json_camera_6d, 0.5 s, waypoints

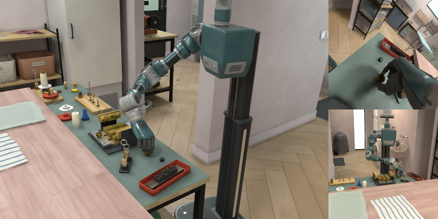R -76 179 1360, -2 92 38, 62 31 -72, 14, tips 15 27 124, 15 68 125, 7 44 74, -10 40 66, -22 39 60. Camera 728, 2 -92 -40
{"arm": {"position": [-0.076, 0.179, 1.360], "rotation": [0.785, -0.221, 0.579, 0.619, 0.315, -0.719], "gripper": 0.014, "thumb": [0.015, 0.027, 0.124], "index": [0.015, 0.068, 0.125], "middle": [0.007, 0.044, 0.074], "ring": [-0.010, 0.040, 0.066], "little": [-0.022, 0.039, 0.060]}}

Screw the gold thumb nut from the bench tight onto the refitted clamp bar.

{"arm": {"position": [-0.076, 0.179, 1.361], "rotation": [0.785, -0.220, 0.579, 0.619, 0.314, -0.720], "gripper": 0.000, "thumb": [0.016, 0.041, 0.120], "index": [0.017, 0.055, 0.121], "middle": [0.007, 0.044, 0.071], "ring": [-0.010, 0.041, 0.063], "little": [-0.021, 0.039, 0.057]}}
